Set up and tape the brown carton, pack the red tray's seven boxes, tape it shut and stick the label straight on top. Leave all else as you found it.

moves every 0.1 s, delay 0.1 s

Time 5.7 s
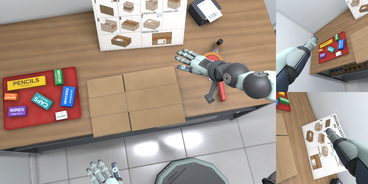C577 R550716314500600499434501575024t547587562i522619584m504629586r485622582e631657281 L487691225499600500565501424024t547413562i522381584m503372586r485378582e498653141

Rt499500500 B530544440
B534549433
B537553428
B538554425
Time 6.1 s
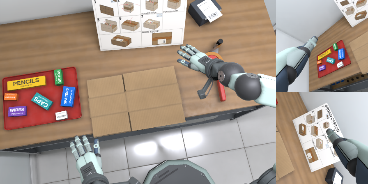C577 R550716317501600499449501586024t546587562i522619584m504629586r485622582e625657271 L471691241500600500551500414024t547413562i522381584m503372586r485378582e471653156

B538553425
B536550430
B532547435
B528541443
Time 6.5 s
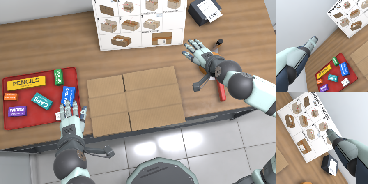C577 R552716321501600499469501595024t546587562i522619584m504629586r485622582e617657260 L459691264500600500531500405024t547413562i522381584m503372586r485378582e441653181

B523534453
L504498498 B517525466
B510516479
hold
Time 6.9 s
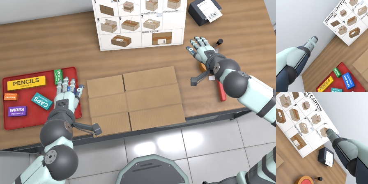C577 R555716324500600499481501598024t546587562i522619583m504629586r485622582e610657253 L455691279500600500518500402024t547413562i522381584m503372586r485378582e424653201

hold
R504502497500499500500 L502503497500501500500 B500500500
R507519497499492499500 L494525501499508501500
R509538497498485498500 L483551506497515501500
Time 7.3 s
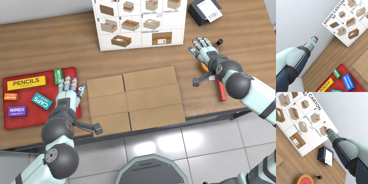C577 R556716323500600499481501598024t546587562i522619583m504629586r485622582e610657253 L456691279500600500517500401024t547413562i522381584m503372586r485378582e422653203

R511547496498482498500 L479563508497519501500
R513548495498482498500 L481564506497519501500
R515547492498482498500 L484562503497519501500
R516546491498481498500 L484561502497519501500
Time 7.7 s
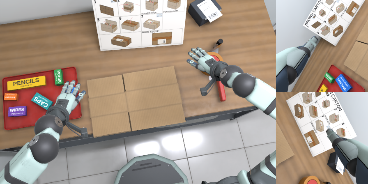C577 R562737321504600496456505589024t546587562i522619583m504629586r485622582e619667255 L447719283497600495488495401024t547413562i522381584m503372586r485378582e410667205

R515546493498481498500 L483561502498519501500e482538505
R514546494498482498500i500502498 L483562503498519501500e486535506
R514547495498482498500i500502497 L482563504497519502500e491529509
R514547494498481498500 L482562504497519502500
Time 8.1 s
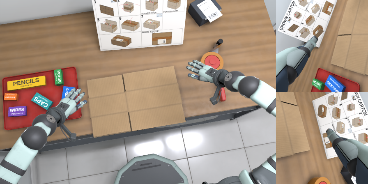C577 R568755319508600495435509576024t546587562i522620583m504629586r485622582e626678257 L441742284495600493464492407024t547413562i522381584m503372586r485378582e402683206

R514546493498481498500i501502497 L482562504497519501500
R515546493498482498500i501502498e501523511 L483562503498520501500
R515546493498482499500e497521513 L483561503498520501500
R514547493498482499500i500502498e493519515 L483561503498519502500
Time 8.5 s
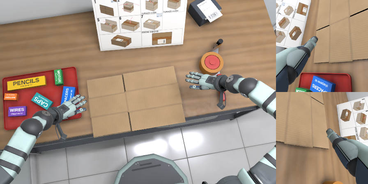C577 R574778316513599494416514552025t546587562i523621582m504629586r485622582e627687260 L433773286490599490437486424024t547413562i522381584m503372586r485378582e400692213

R514547494499481498500i500501498e490519517 L482561504498519502500
R513543494499483498500 L483557504498518501500
R508526496499489499500 L490535502499512501500
R503509497i500501498 L497511499
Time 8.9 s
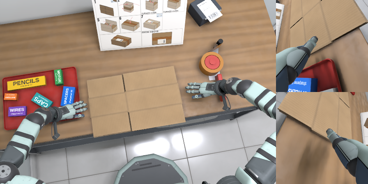C577 R580797313517598495406517528025t546587562i523620582m504629586r485622582e624695267 L425798288485598490419482444024t547413562i522381584m503372586r485378582e404700227

Ri500501499
L501498497
hold
Ri500502498
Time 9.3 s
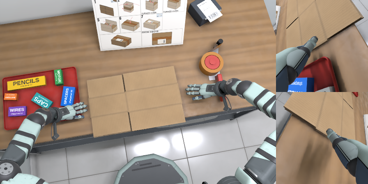C577 R581797313517599496405517527025t546587562i523621582m504629586r485622582e623696268 L425798288485598491418482445024t547413562i522381584m503372586r485378582e405701228

R497506499 L498506497499499499500
R493519495500500499500 L495516490
R493524493 L495521488
R496519495 L497518492500499500500
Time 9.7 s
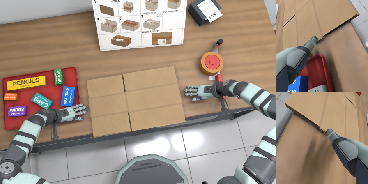C577 R579803312518598495405518527025t546587562i523621581m504629586r485622582e622698269 L424803286486598489419482444024t547413562i522381584m503372586r485378582e404703228

R499510498 L499510497
L500505498r499500500
R500501500 Lm501502503
R500500500 Lr499501501
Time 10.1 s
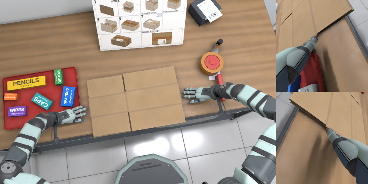C577 R578807311518598495405518527025t546587562i523621581m504629586r485622582e620701271 L424806285487599491419484444025t547413562i522381584m503369583r485376580e404706228

Lm501503504
R500500499 Lm501504505
R500502499 Lm500505505r499503503
R500503499 Lm500505506
Li501498496r499503503
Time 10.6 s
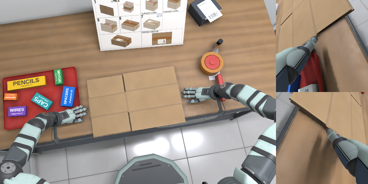C577 R578807311517598495405518527025t546587562i523621581m504629585r485622582e620702271 L424806285487599491419484444025t547413562i522381583m504369583r485377580e404706228

Rm500499502 Li500500499m501505506
Lr499503503
hold
R498500499m500499501 L501502498i500498497m501505506r499502502
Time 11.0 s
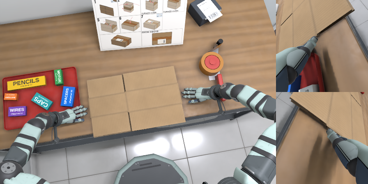C577 R578808311517598496405517527026t546587562i523621581m504630584r485622582e620702271 L424806285487599491419484444025t547413562i522382584m503369584r485379582e404706228

R494499498 L505501499m501506506
R492498498 L508500499
R492497498m500498502 L509501500i501497496r500499500
R492496498i500499500m500497503 L508501499r501498499
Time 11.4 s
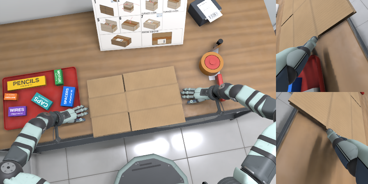C577 R576807311517598495405518527026t546587562i522621581m503630584r485622582e619702272 L426806286487599491419484443023t547413562i522382585m503372586r484381584e404705228

R493497499 L507502499i500498497r501498498
R493498499m500500501 L507502499i501497496m503503503
R493498499 L507503500i502496495m503502502
R492496499i503504495m501502497 L507503500i503495494m504501501
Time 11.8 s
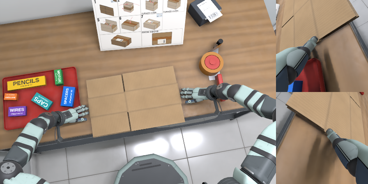C577 R574806311517598495406518528022t546587562i520616586m503626589r485622582e619701272 L427805286488599491420485442021t547413562i520384587m501374588r485379582e404705228

R491492499i504505493m502502497 Li503494493m505500501
R490488498i505506492m502504495 Li504493491m505499500
R490484498i506508490m503506493 Li504493490m506498499
R489482498i506509488m503507491 Li504492490m506498498
